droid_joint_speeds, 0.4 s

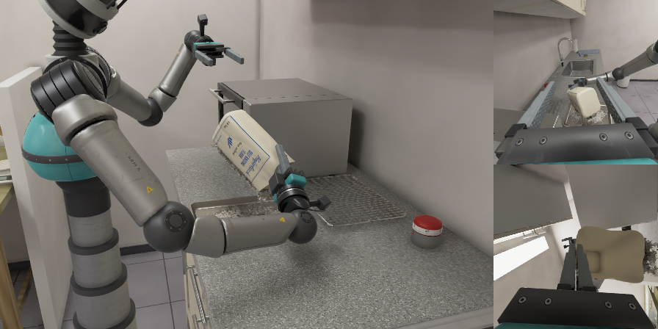R joints 29 30 -30 65 -24 77 9, 456 -73 185, 11 90 41, -35 42 -84, 2. L joints 36 40 11 111 -64 87 -30, 376 145 379, 20 -97 -17, -98 -20 -1, 80. Torso joints 330. Camera 131 -953 496, 25 90 -35, 96 -27 0

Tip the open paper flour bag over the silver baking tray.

[-0.68, 0.40, 0.23, 0.83, 0.25, -0.19, 0.03, 0.96, 0.00, 0.00, 0.00, -0.01, 0.00, 0.00, 0.00, 0.00, 0.000]
